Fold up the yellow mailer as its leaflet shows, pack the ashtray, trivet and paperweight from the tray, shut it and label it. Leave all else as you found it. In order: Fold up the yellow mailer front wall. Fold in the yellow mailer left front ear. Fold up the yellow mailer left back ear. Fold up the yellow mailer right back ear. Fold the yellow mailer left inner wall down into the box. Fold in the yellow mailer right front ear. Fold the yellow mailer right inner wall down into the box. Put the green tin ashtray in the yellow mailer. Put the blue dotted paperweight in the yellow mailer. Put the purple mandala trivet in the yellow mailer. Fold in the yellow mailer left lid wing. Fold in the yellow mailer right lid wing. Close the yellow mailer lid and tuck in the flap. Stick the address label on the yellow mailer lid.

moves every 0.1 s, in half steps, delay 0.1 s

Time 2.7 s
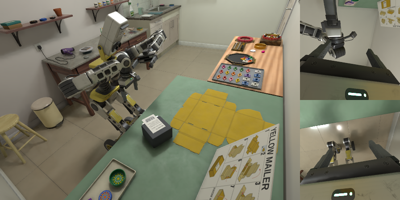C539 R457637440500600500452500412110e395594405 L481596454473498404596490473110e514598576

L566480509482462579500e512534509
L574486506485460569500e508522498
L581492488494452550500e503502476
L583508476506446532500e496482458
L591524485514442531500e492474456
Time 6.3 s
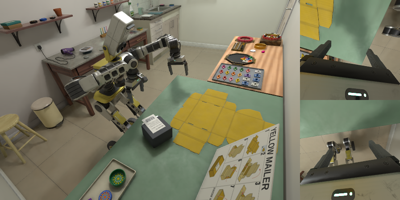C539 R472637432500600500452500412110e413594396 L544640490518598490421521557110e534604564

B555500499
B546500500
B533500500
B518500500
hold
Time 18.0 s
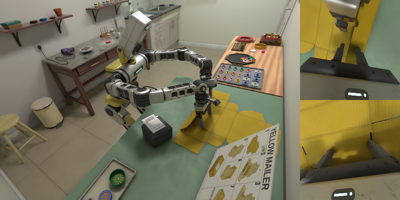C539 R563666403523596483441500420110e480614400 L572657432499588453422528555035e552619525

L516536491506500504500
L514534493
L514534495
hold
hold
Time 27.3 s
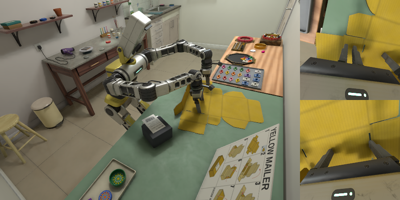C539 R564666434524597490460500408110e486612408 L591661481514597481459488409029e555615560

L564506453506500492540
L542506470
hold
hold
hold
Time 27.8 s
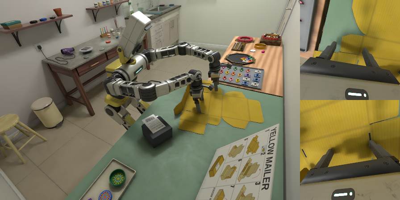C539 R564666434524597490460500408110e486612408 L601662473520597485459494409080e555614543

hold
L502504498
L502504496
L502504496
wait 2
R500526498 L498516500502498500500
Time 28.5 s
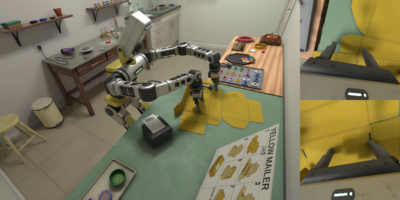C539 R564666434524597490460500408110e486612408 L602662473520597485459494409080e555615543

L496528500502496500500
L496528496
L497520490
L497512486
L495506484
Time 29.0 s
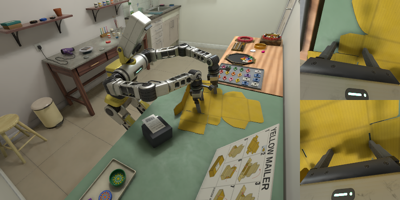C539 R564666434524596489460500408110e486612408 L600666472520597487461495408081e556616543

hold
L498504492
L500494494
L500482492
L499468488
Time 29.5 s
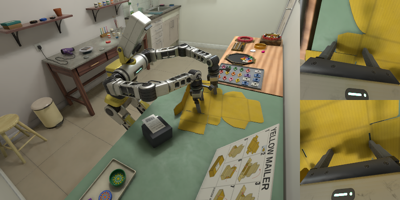C539 R564666434524596489460500408110e486612408 L600665470520597487461496408081e555616541

L495464484e495476490
L493462480498502500500
L491466476496502502497
L491474478494502504500
L493484482492502504500
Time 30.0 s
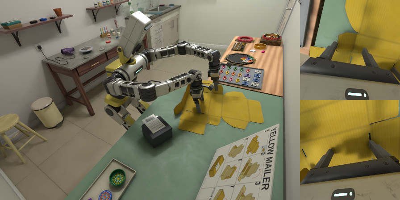C539 R564666434524596489460500408110e486612408 L599656467520597486461495408078e554611539

L500500504484504503500
L509514526474508503500
L512530535470508504500
L511538527472508503503
L502536508478506501500
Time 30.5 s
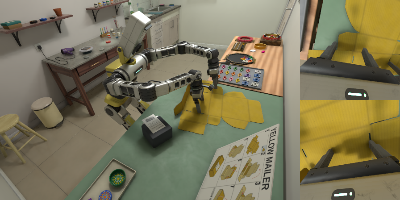C539 R564666434524596489460500408110e486612408 L600659472517592464455475414081e556618554

L496528494484504501500
L493514484492502502500
L493500480
L495482480
L495468482500500500496
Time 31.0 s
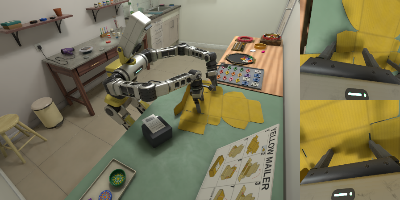C539 R564666434524596489460500409110e486612408 L598661469516589458454468417081e556620556

L491460474498502500500e499476482
L486462465496504502482
L486470459494502502500
L488482459494502502482
L488498459494502502500
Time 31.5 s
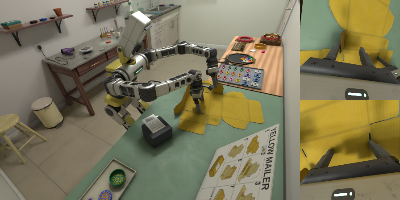C539 R564666434524596489459500409110e486612408 L595652461515588454453465419041e556616550

L488512459492504502485
L490528461492504504500
L494536468492502504500
L493542474
L495540480
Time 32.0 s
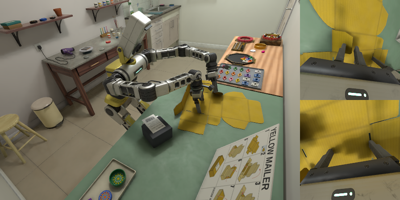C539 R564666434524596489459500409110e486612408 L592658452512585448452459422026e556621546

L497536486
L498528492
L500520496e500498498
R502522498 L500514496e500500498
R505502486502498502500 L500514498e500504500
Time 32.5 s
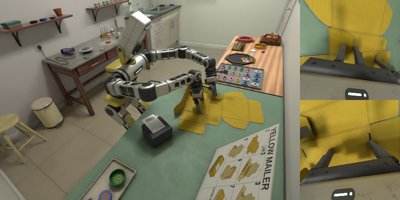C539 R564666434524596489459500409110e486612408 L591663450512584448452459422026e556622545

R507478472
R512464453504498500500
R515464445504498498500
R517478435
R517486433502498500487
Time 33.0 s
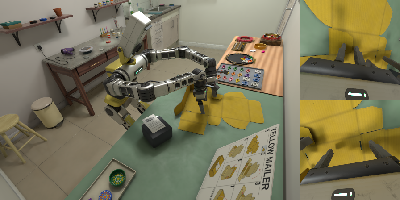C539 R567659422524597492461502408110e485611406 L591663450512584448452459422026e556622545

R517494433504498500500
R515502433502500500483
R515514435502500500500
R515522443502498500500
R510518464
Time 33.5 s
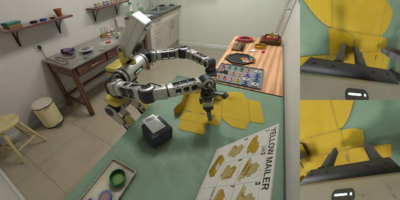C539 R571660404524597495462505408080e486614407 L591663450512584448452459422026e556622545

hold
R502500500500500498500
hold
hold
R504516498 L502520494500502502500
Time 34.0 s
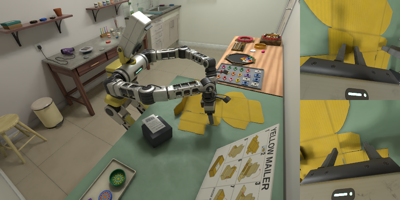C539 R571661403525597495462505407080e486615406 L591663450512584448452459422026e556622545

R506530496 L502528492
R506532500 L500528494
R506522508
R507512512
R507506512
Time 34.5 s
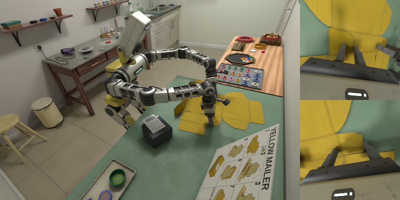C539 R572666403525597495462505408080e487618407 L591663449512584447451459423026e556622544

R507504514502500502500 L500528498
R507502514
R507492514
R507478514e500484506
R509468518e501478510
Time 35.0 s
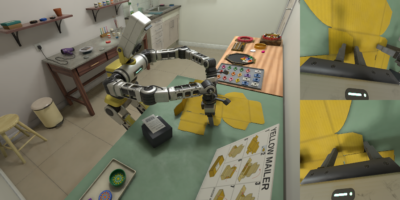C539 R572664404523597494461503408081e488616408 L591663449512584447451459423026e556622544

R511464523504498498500e503478512
R513466529506498498500
R514468533508498498497
R514476531508498498500
R511488525510496497500
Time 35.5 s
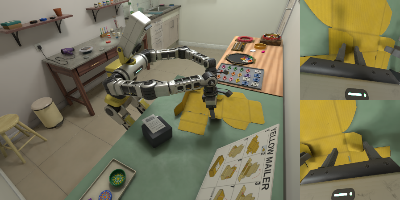C539 R574654408524597495462505408078e489611412 L591663449513584447451459423026e556622544

R500506500516494491500
R489518471523494483500
R486532465525492481500
R487536473523492481503
R494536492517494485500
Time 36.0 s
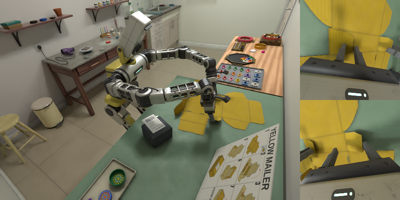C539 R571659404537592514470526408081e480618399 L591663449512584447451459423026e556622544

R502528506513496489500
R507514516
R509500516
R511482517
R511470519502498500496
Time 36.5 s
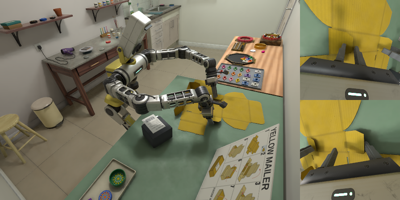C539 R572661406542589519473532409081e477621397 L591663449513584447451459423026e556622544

R513462525
R514462531502498498482
R518468535504498496500e511480515
R520482535504498496482
R520496535506498496500
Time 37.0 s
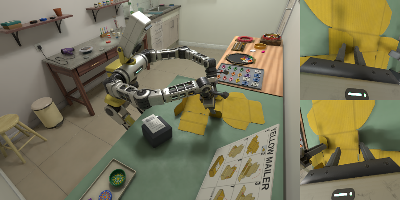C539 R576652415543587522475535410041e481616401 L591663449513584447451459423026e556623544

R520510537506498496485
R518528533508496496500
R516538531508496496500
R513542523
R511540519
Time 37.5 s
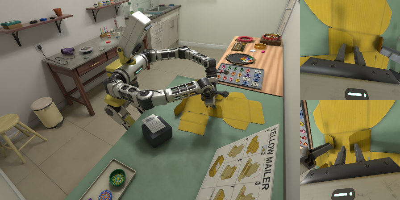C539 R580657424545585528479541411026e484621403 L591663449513584447451459423026e556622544

R509536510
R506528506
R504516502 L498518498
R502504498 L500504500504500502500
R499484490494502504500 L504482508508498500500
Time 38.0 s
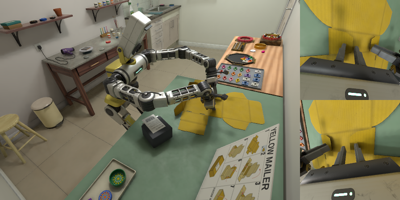C539 R581662425545585528478541411026e484623404 L591663449512585448451460423026e556622543

R493462478488506507504 L507460520514496497504
R484452463477508511500e502448508 L514452537522492493500
R476462451471510515504 L518462549530488492504
R475482449471512517500 L519482553532488492500
R476498455473512517500 L518498549532490492500
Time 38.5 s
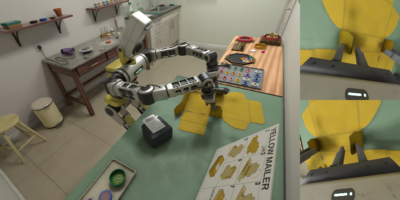C539 R576654415537593507468520407034e485613406 L595654459521593469456480412034e555613542

R485510471473510517500 L510510535532490492500
R493514486475508515500 L503512516528490493500e490480467
R496512494483506511500 L502510506518494495500
hold
hold
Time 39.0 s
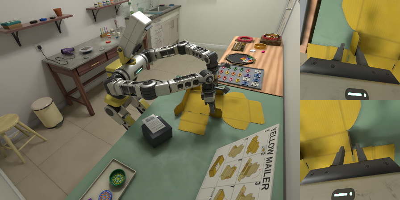C539 R574656411526596489461500408034e488611411 L596656464527596489461501408034e553609536

hold
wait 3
L498500502
hold
hold
hold
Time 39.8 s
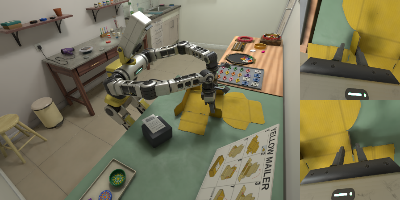C539 R574656411526596489461500408034e488611411 L596656464527596489461500408034e554609536

R502500500500500498486 L500498494500500500496
R502498500498500498466 L502498490500502502500
L500498492
L500500498498500500500
hold
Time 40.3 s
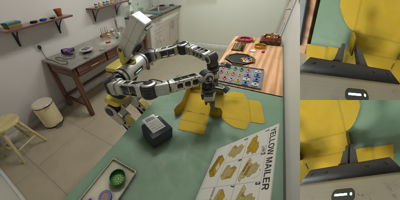C539 R574656411527596488461500408002e488611410 L597655463526596489460500408030e553609535

R500500500500500498500 L500500500500500500500
R496500502497500490500 L496498502502500502500
R492500502491502482500 L492496504502500504500
R488500503487500473500e452488450 L488496505502500506500
R486502505486500467500 L486496507504500508500
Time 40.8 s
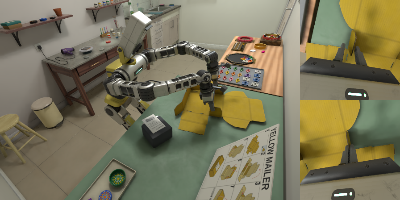C539 R573655412536592484460499408002e482609403 L595655463525596489461500408030e553609535

R484504507486500465500 L486496507504500508500
R484506507488498467500 L486498505504500506500
R488506505489498471500 L488500505504500506500
R490508503491500480500 L490500503502500506500
R494508502495500488500
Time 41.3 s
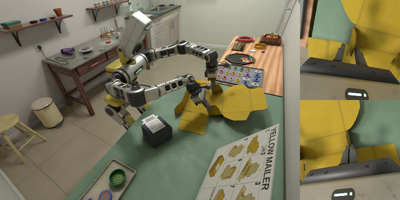C539 R569654413561575474460500408002e471609394 L591654465518598492461500408030e553609535

R498508502496500494500
hold
L500500500
hold
L500500500502500500470
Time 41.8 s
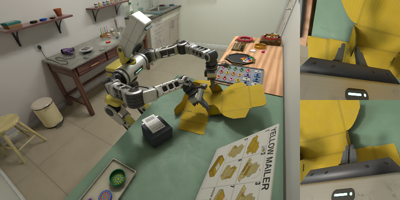C539 R569654414564571472460500408002e471609394 L591654465518598492461499408030e553609535

hold
hold
hold
R500508500500500500528
hold
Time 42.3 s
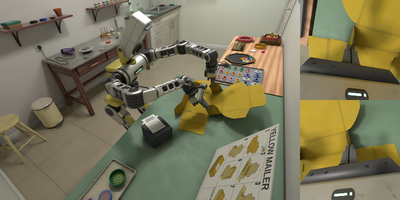C539 R569654414564571472460500408002e471609394 L591654465518598493460501408002e553609535

hold
R502500498
R500500498504500508500 L498504500496500494500
R498500500509500520500 L494508502491500484500
R496500504513500529500 L492510506487500473500
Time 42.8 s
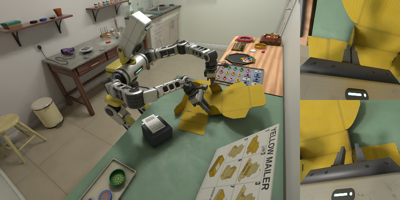C539 R568655413559576474460500408030e472609395 L590654465522597491460500408002e554608538

R494502504512500533500e525488523 L490512507487500471500
R494504502514500535500 L488512507487500471500
R496502502516500537500 L488514507488500469500
R496504504516500537500 L488514505490500469500
R494504504514500537500 L488514505489500471500e499498528
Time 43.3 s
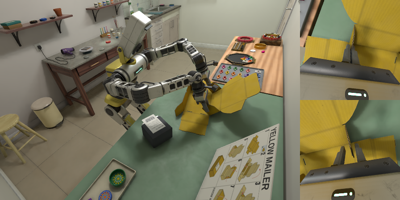C539 R567656414531594486460500408030e480608402 L587655467548585479461500408002e555608550

R494504502512498533500 L488514505489500475500
R496502502511500525500 L490514505491500482500
R498500500507500516500 L494512504495500488500
R500500500504500508500 L496510502
L498508502500500500500
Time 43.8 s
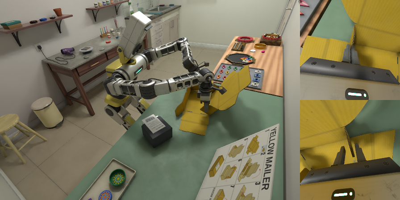C539 R566656415512599495461500408030e487610410 L585656467562574473461500408002e555608554

hold
hold
hold
R500500498500500500470
hold
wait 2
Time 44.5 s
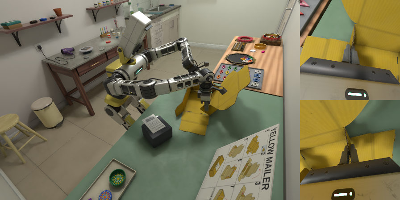C539 R566656415512599495461500408002e488610411 L585656468562574473461500408002e555609554

L500508500500500502538
hold
hold
hold
R500504502496502494500 L490480505500502506500
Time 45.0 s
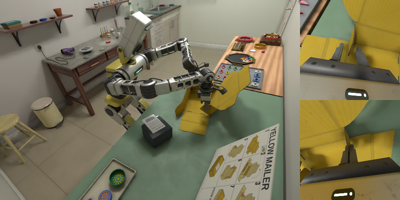C539 R566656415511599495461500408002e488610411 L585657468561575473461499408040e555609554

R496508502493502484500 L471444515497506520500
R490512501489500473500e453490444 L466420530494508532500
R488514503488500467500 L475422551494508536500
R488514505486500465500 L497448570494508536500
R486514505486500467500 L522480583494508534500
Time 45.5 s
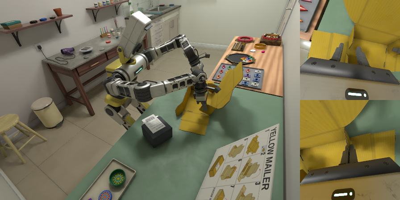C539 R564658415531594486460500408002e477608399 L579642476541585468457487411040e552605567

R488514505486498467500 L538504588494508534497
R488516505486498467500 L544518590496508534500e485526557
R492512504489500475500 L542536582496508534496e488528543
R496508502495500488500 L536556572496506534500e493532530
L529576558494506534497
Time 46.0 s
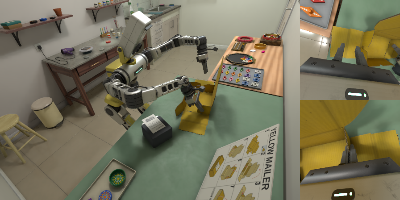C539 R561660417555580476460500408002e469609393 L589646498510592461458469415033e549613581

R500504500 L522588543494508534500
L515574529497506526500
L507538512499504512500
hold
hold
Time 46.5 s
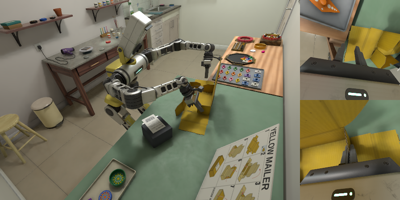C539 R561660417556579476460500408002e469609393 L593662507489590458462457418030e549620581

hold
R500476500 L504506496488500509500
R500456500e496472506 L508510492475502519500
R502460500e496478504 L505510488469502520500
R500486500e496492500 L495504480469502516500
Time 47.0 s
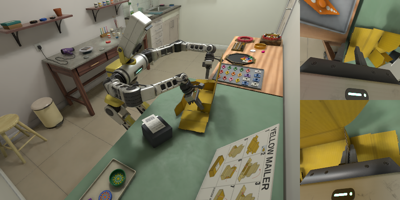C539 R561654417555580475460499408002e469605393 L594663505479582446466442426030e550623581

L491502480481500511500
L491500482
L493500482
R502504504 L493498482
R502526506 L493494482
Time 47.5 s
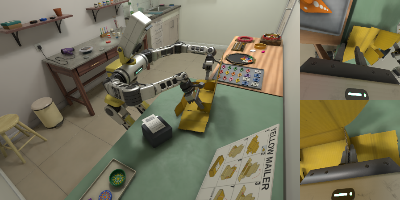C539 R561654416555580474458499409002e469605393 L592663501475576440469435430031e550625580

R502546508 L493486482
R501538512 L491476478506500496500
L489466475516500493500
L488462469525500489500e512458467
L486464463529500485500
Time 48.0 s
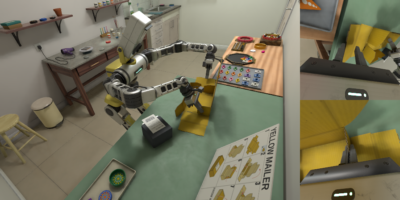C539 R561660416555579474458500409002e469608393 L591657498479584450466445423030e552620576

L484462461533500486500
L484462461535500484500
L482462455531498482500
L479462449527498479500
L475460441519498479500
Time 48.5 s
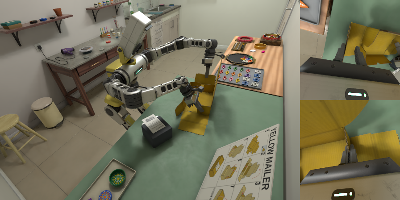C539 R561660416555579475459500409002e469608393 L587647488492596473461472412030e553610565

L473458431511498481500e495456440
L472462420503500484500
L470470414497500486500
L470484414495500486500
L472496420497500484500
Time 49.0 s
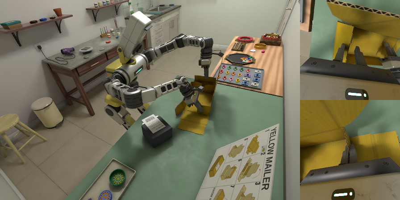C539 R561660417556579476460500408002e469608393 L579638469507597479458484411030e552601548

L477514433499498484500
L485530447501498484500e494496460
L492544464505498484500e494498470
L497550476507496482500
L502554490509494484500
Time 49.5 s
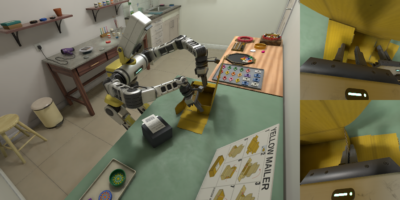C539 R561660417556579476460500408002e469608393 L574646454524595482458493409030e550599535

L504556498513494487492
L506560506516494491500
L507562514518494493478
L513558529518494493500
L516548541516494493500
